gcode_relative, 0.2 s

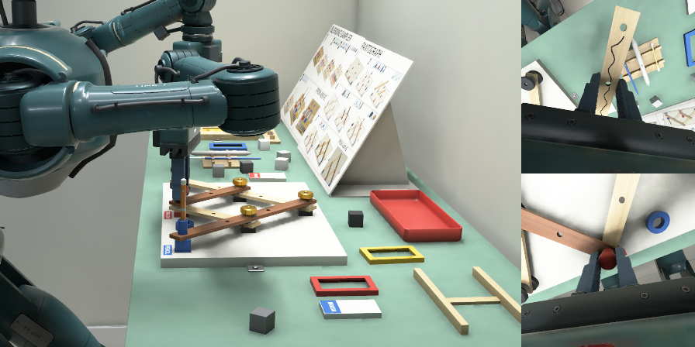R 272 32 44, 0 0 -100, -22 -98 0, 23. L 310 412 140, 0 0 -100, 64 77 0, 25. Base. Camera 260 -1401 442, 10 96 -25, 100 -10 2

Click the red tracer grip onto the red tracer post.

T1 G91 G1 X0.0 Y0.0 Z0.0 A0.0 B0.0 C0.0 S46.1
T2 G91 G1 X0.0 Y0.0 Z0.0 A0.0 B0.0 C0.0 S19.0
